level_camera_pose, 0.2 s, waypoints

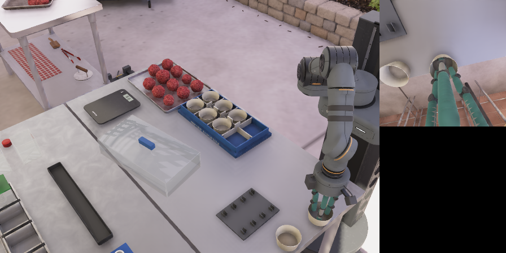R 376 1051 752, 0 100 0, 37 0 93, 38. Base. Camera 1092, -3 66 75, 100 5 0
R594763438500600500537500593038 B500500500

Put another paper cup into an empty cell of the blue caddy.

R594755438500600500537500593038
